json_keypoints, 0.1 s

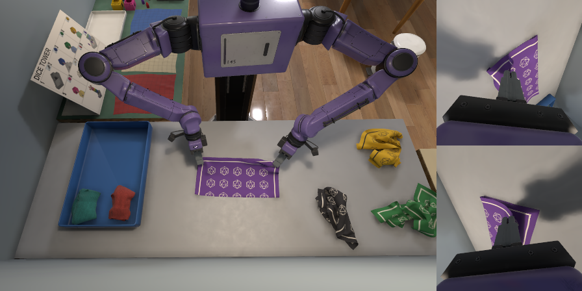R 410 -213 843, 50 10 -86, -85 -11 -51, 2. L 446 111 842, 35 -40 -85, 67 -53 52, 2. Base. Camera 766 -151 1757, -42 2 -91, 8 100 -1
{"right": {"points": [350.5, -224.3, 946.1, 419.8, -211.7, 848.4, 401.1, -214.0, 837.2]}, "left": {"points": [404.8, 159.7, 944.0, 453.7, 105.6, 848.2, 439.1, 117.1, 836.7]}, "base": [0.0, 0.0, 0.000]}

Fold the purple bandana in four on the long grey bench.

{"right": {"points": [330.5, -224.6, 919.3, 405.1, -210.0, 825.9, 388.8, -213.0, 814.6]}, "left": {"points": [384.6, 160.3, 918.9, 438.0, 105.2, 826.1, 425.4, 117.5, 814.0]}}
